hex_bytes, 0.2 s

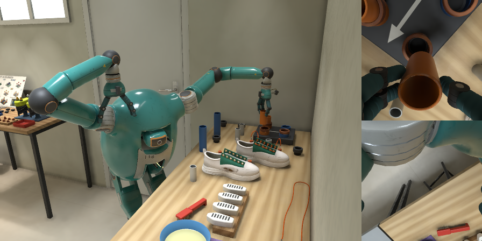R -277 366 1147, 0 100 0, 82 0 57, 126, tips 0 -75 146, 12 74 147, -12 74 147. L 480 530 1640, 0 100 0, 22 0 -98, 36, tips 0 26 145, 12 -25 146, -12 -27 146. Base. Camera 710, -1 32 95, 100 3 0

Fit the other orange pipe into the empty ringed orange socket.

80080080080080080000080080080080080080080080080088378884F800800800D5C800800800800800800800800800800800800
